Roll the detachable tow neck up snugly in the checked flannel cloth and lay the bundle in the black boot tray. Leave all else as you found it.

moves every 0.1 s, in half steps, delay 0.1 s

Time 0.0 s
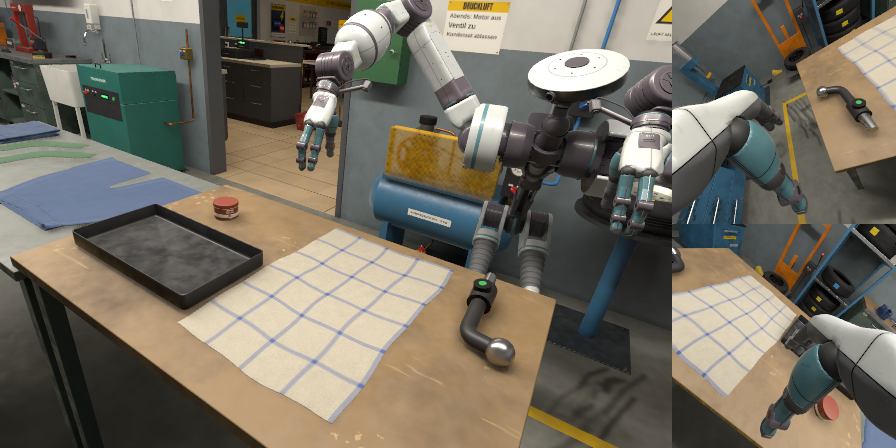C526 R495578509500600500462500408119t521486652i530630654m506630655e560482622 L647573430501600500539500592119t522514652i530370654m506370654e766546433

hold
R500502500497500499500t500503501i500497501m500496500 L495502496500502500500t500497501i500503501m500504500
R503504498493500497500t500507501i500493501m500493500 L490504492501504502500t500493501i500507501m500507500
R504508495487500492500t500510501i500490501m500490500 L481510481502510503500t500490501i500510501m500510500
R505512492481500489500t500510500i500490500m500490500 L470514472503514505500t500490500i500510500m500510500
R508518490474500486500t500510500i500491500m500490500 L458520461504518507500t500490500i500509500m500511500
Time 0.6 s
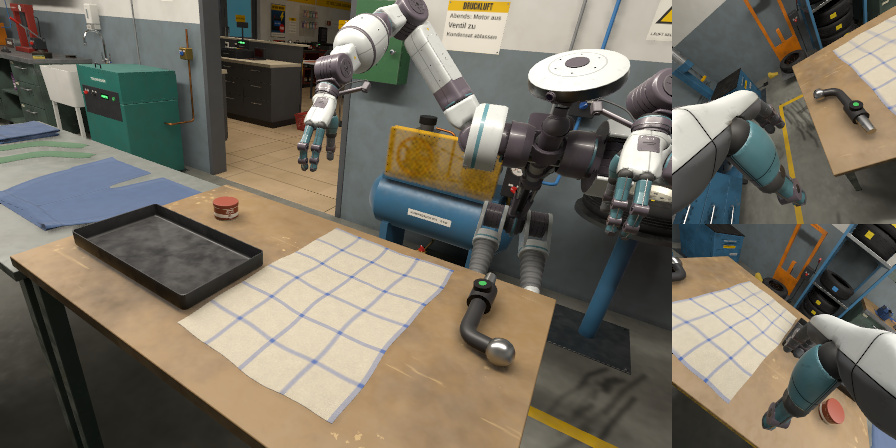C526 R496579508504600494461495408104t522496653i530620655m506621654e558485625 L644574427499600501543500590104t522504653i530380655m506379654e766548432

R511522488469498482500t500510500i500491500m500490500 L449524454504522507500t500490500i500509500m500511500
R512524485467498479500t500506500i500491500m500495500e450590563 L447526451504524509500t500494500i500509500m500505500e485530488
R512524485465500480500t500505500i500497500m500495500e459582551 L446526449504526509500t500495500i500503500m500505500e485530488
R515524483466502481500t500501500i500502500m500499500 L447526448504526509500t499500500i500498500m500501500e481530489
R520524480466502481500t500509500i500496500m500497500 L447526448505524511500t500491500i500503500m500503500
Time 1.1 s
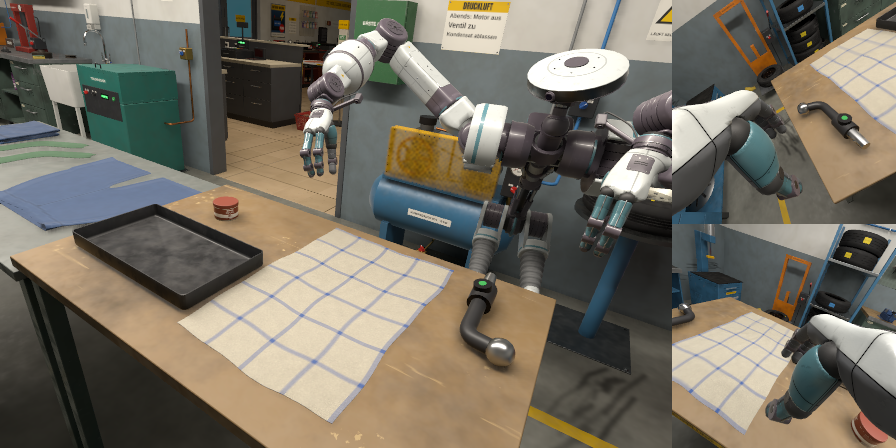C526 R499584504519592466460476412082t521507653i530608655m506610654e547505641 L630581415494600506561499579081t522493653i530392655m506391654e761555429

R519526478467504479500t500501500i500499500 L446526449505524511500t500499500i500501500
R520528475467504479500t500501500i500501500m500499500 L445528448505524508500t500499500i500499500m500501500
R524524470468506480500i500500499m500498500 L447526448504524509500t500490500i500506500m500505500
R525522469471508481500i500498500 L452524452504522509500t499500500i500502500m500501500
R528520470476508482500i500498500 L457520459504520509500t500502500e467522490
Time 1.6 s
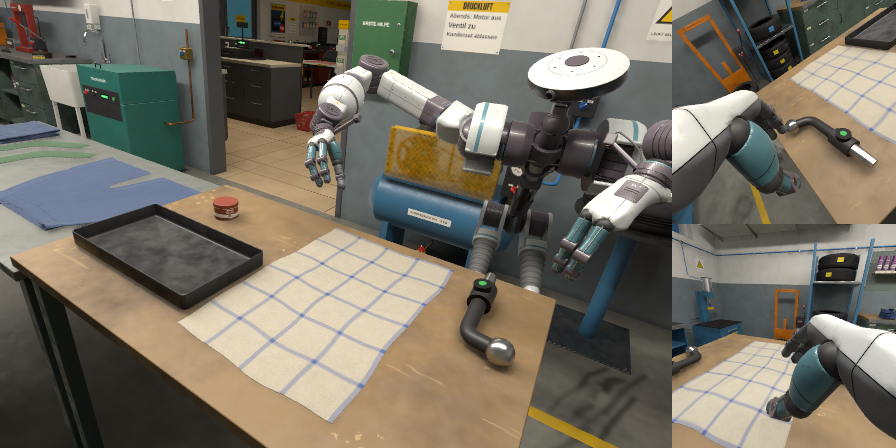C526 R505589496532573440450459424077t521510653i530607654m506607655e536535653 L616587403489599513577500564069t521485653i530395655m506395654e753565425

R526516471480508484500e483576506 L464518466503516508500
R525514472484508486500e484562498 L469516470502514506500
R523512473485510488500 L471516471503512505500t500501500
R527510468488510489500 L471514474503512505500
R529510464490512488500 L472516475502512503500
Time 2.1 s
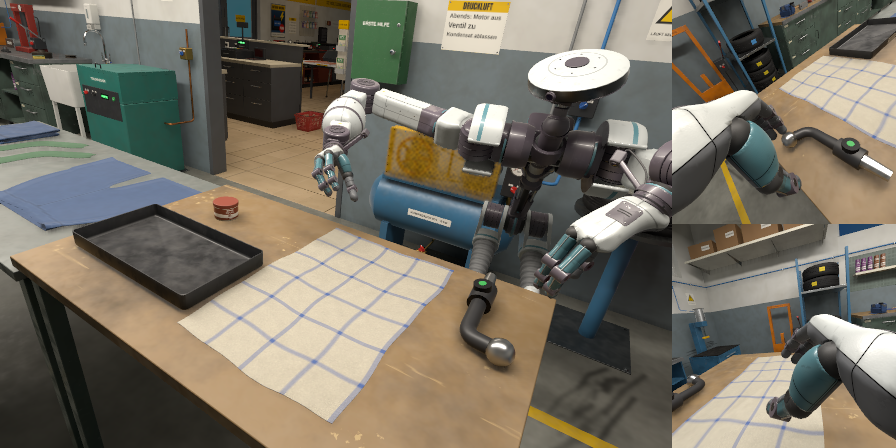C526 R512592487535558426439454435076t521510653i530606655m506606655e531556654 L606592394486597518585502552075t521490653i530394655m506394654e744570423

R531512463491514487500 L475516476501512504500
R534510461491514487500e481568481 L474520474502512506500
R546510446496520483500 L469526470503514505500
R556508432500526481500 L463532465503516505500e452524496
R562510424506528480500 L461538461503518505500e448526498
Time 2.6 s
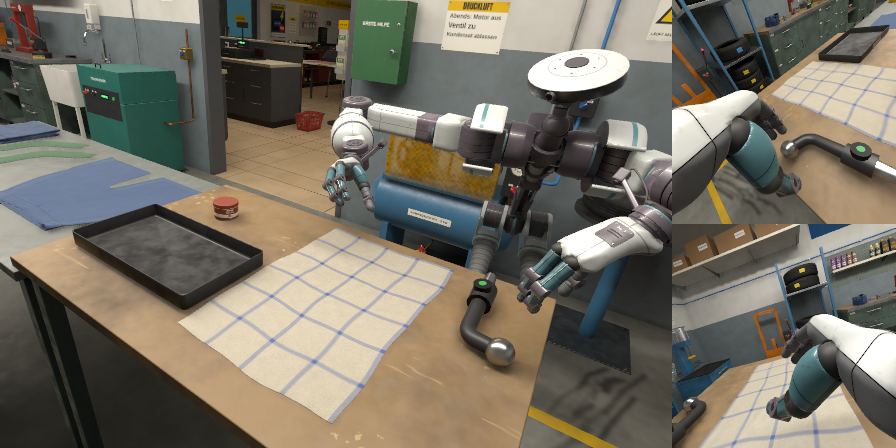C526 R522594475530548418424460448076t521510653i530606655m506606655e526571649 L599597388485596522591505541075t521490653i530394655m506394654e735576422

R561508425513528480500 L462538460503516508500e446526497
R561508432519528481500 L465536468502514506500
R560508437522528483500 L471528474502512506500
R559506445525526484500 L478518481502510503500
R557506449527524483500 L486514485501506502500
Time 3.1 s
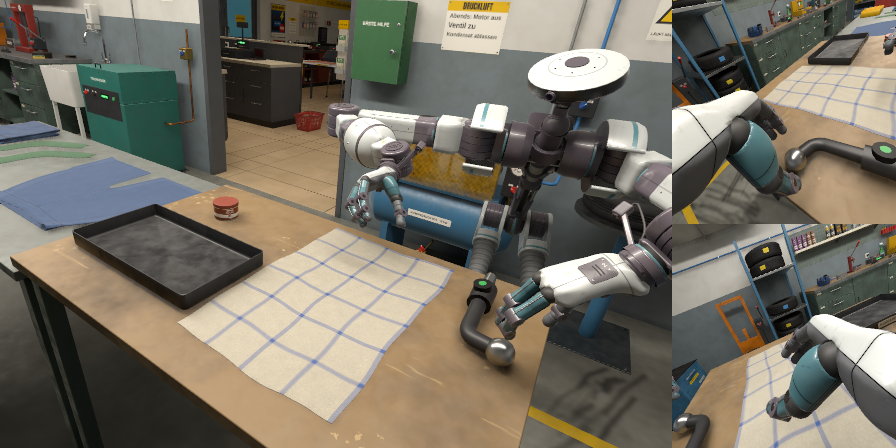C526 R535596458520553418409478464076t521510653i530606655m506606655e512574621 L590605380484595527595508529075t521490653i530394655m506394654e721582421

R557504451528524484500
R556504454529524486500e480488351
R557504459530524488500
R556502461530524488500
R556504461530524488500
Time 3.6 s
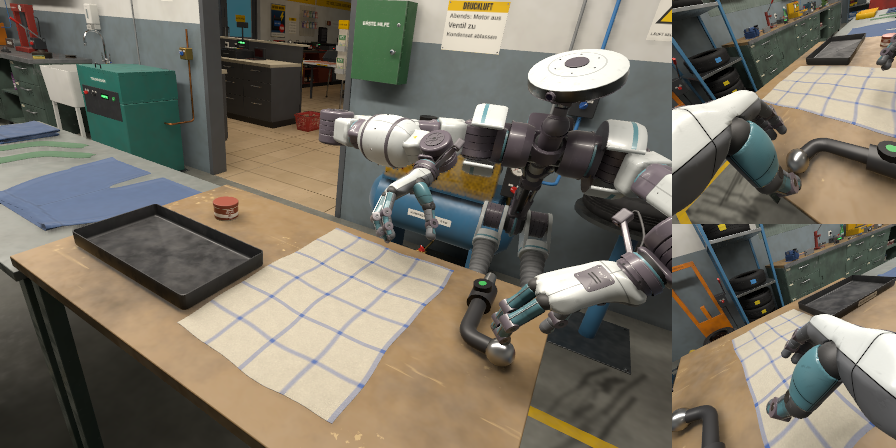C526 R550598446511571431401500484076t521510653i530606655m506606655e505573585 L588607378484595528596509526075t521490653i530394655m506394654e717584422

R557506463530524490500e522478350
R558508465530524490500e531474356
R558506465530526490500e538474361
R559508466530526490500e544474369
R561508465530526490500e550454379
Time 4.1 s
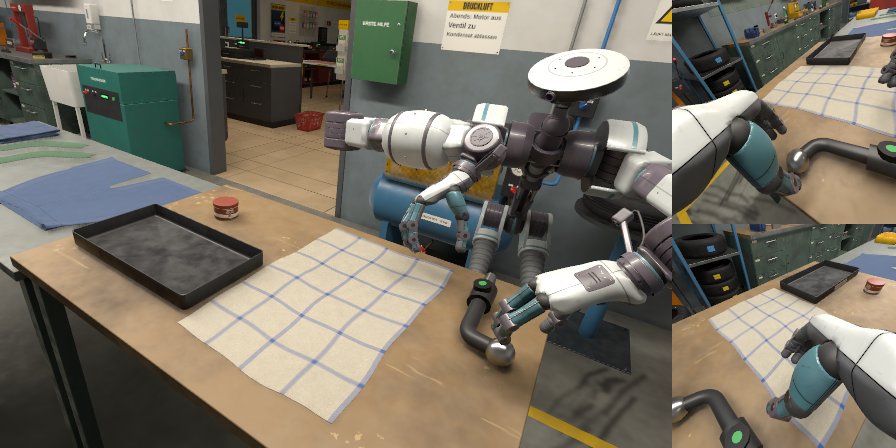C526 R565601438506586449401512508076t521510653i530606655m506606655e510567548 L588607378484595528596508526075t521490653i530394655m506394654e717583422

R561508465531526492500e557434389
R560508468529526493500e564428396 L500500500
R561508470529526493500e568428406 Le500502500
R560512471529526493500e572436413
R552506471524524494500e569440426
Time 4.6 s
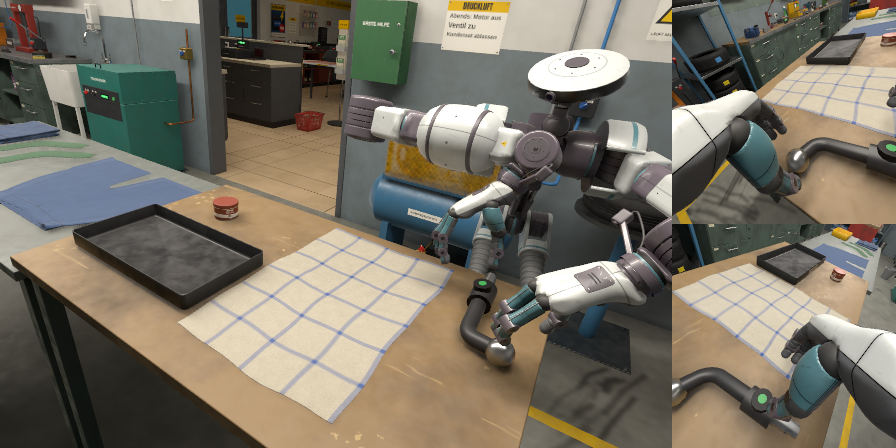C526 R580604431503596472407513535076t521510653i530606655m506606655e525552520 L588607378484595528596508526075t521490653i530394655m506394654e717584422

R545508478521520496500e560452442
R532504484515514497500e548466457
R522504490509510496500e531476475
hold
hold
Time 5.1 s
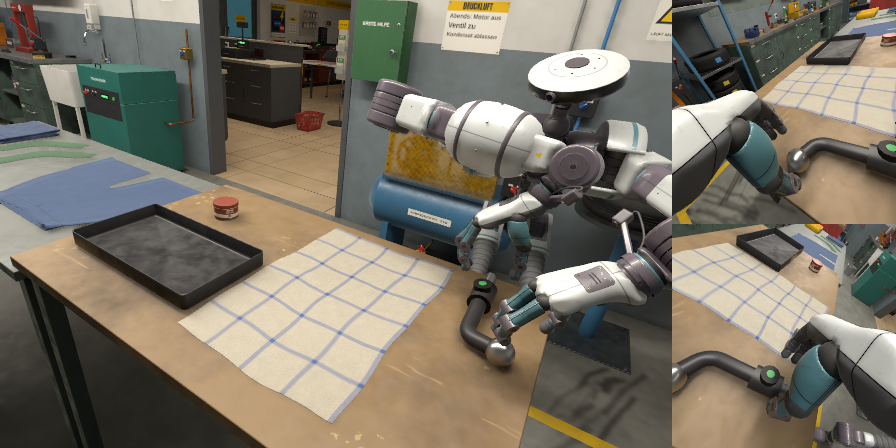C526 R589606426504599485414510550076t521510653i530606655m506606655e539541505 L588607378484595528596509526075t521490653i530394655m506394654e717584422

R500502500
R500502500500500500500
hold
R498504497e503492501 L497506499
R495510496e506484501 L494512502500502500500
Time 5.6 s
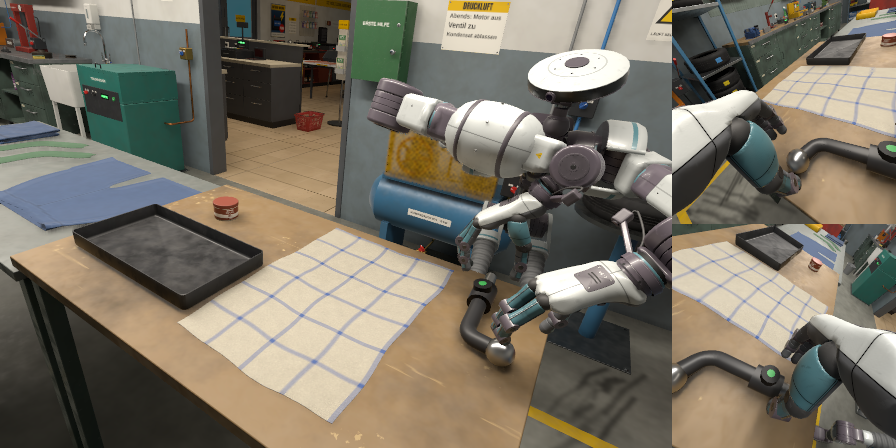C526 R589606426504599486414511550076t521510653i530606655m506606655e540540505 L588607378484595528596509526075t521490653i530394655m506394654e717584422

R492522495500502500500e507482500 L489524505
R491532494e511480498 L487534509
R492540491500502500500e517476494 L486546511
R496546491e519476492 L487552513
R499544491e520480490 L489548512
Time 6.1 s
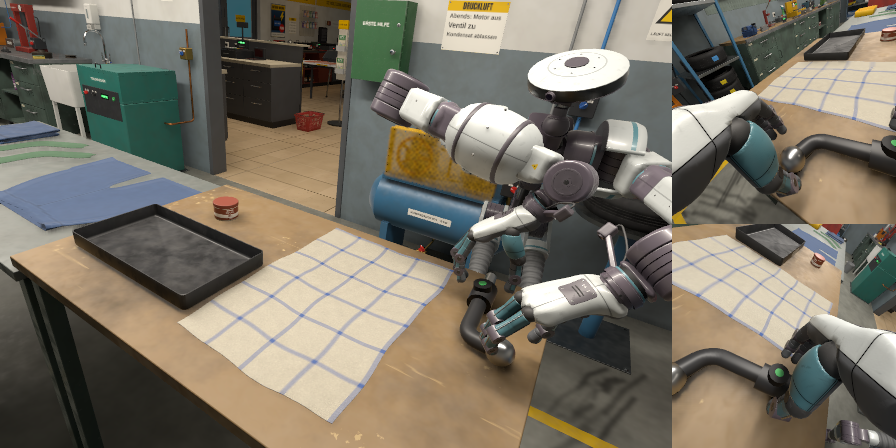C526 R588614425504599486415511551076t521510653i530606655m506606655e542535505 L585615380484595528596508525075t521490653i530394655m506394654e716587422

R498538494e512496490 L492540510
R499530496e508504490 L494530509
R501524497e503508493 L495524508
R502512499e501504497 L498512504
R500508500e499506498 L499510503
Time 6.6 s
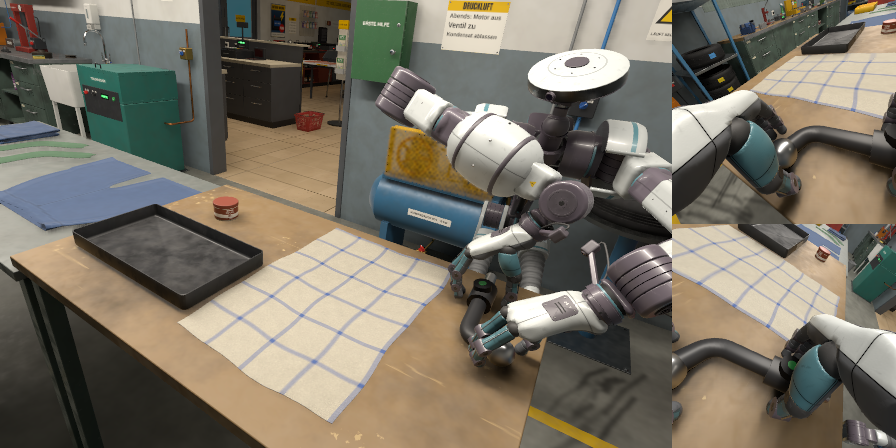C526 R588622423504599486415511551076t521510653i530606655m506606655e545534502 L583624383484595528596509525075t521490653i530394655m506394654e716592423

R500504500
hold
hold
Rt500501500i500499500m500498500 Lt500499500m500502500
Rt500505500i500495500m500495500 Lt500495500i500504500m500505500
Rt500508500i500492500m500492500 Lt500492500i500507500m500508500
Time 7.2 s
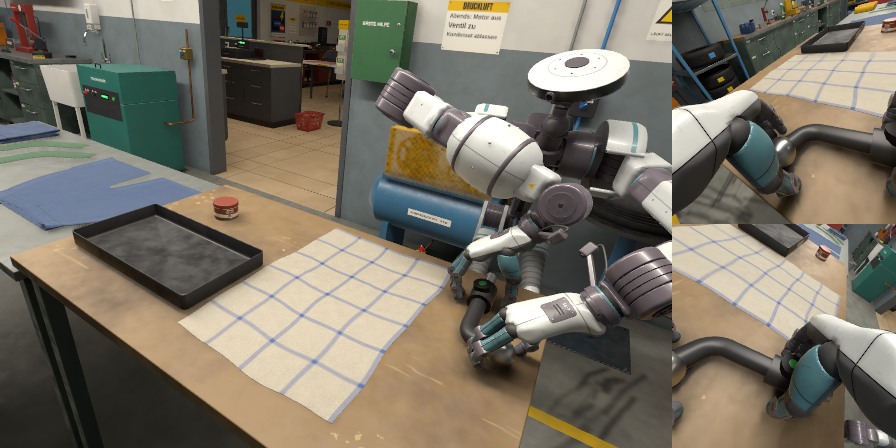C526 R588623423504599486415511551074t522511653i530606655m506605654e545535502 L583624383484595528596509525074t521489653i530394655m506395654e716593423

Rt500510500i500490500m500490500 Lt500490500i500510500m500510500
Rt500511500i500490500m500489500 Lt500490500i500510500m500511500
Rt500510500i500489500m500489500 Lt500490500i500511500m500511500
Rt500509500i500489500m500489500 Lt500491500i500511500m500511500
Rt500509500i500489500m500490500 Lt500491500i500501500m500511500
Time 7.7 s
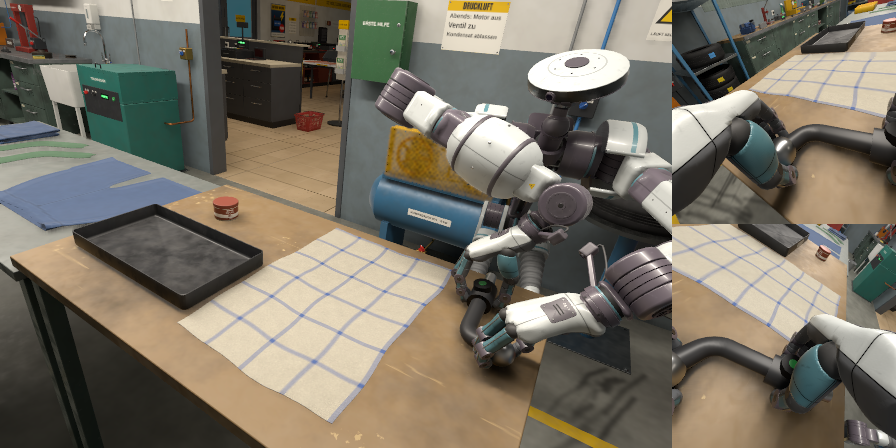C526 R588623423504599486415511551044t522525653i530590655m506589655e545535502 L583625383484595528596509525044t521475654i530408655m506411655e716593423

Rt500503499i500496499m500499499 Lt500501500i500504499m500500499
Rt501515497i500491497m500498498 Lt501490498i500510498m500501499
Rt502526493i500485495m500494497 Lt502479495i500517496m500505497
Rt502527493i500483495m500492497 Lt502472492i500521495m500509497
Rt503528493i500480495m500489497
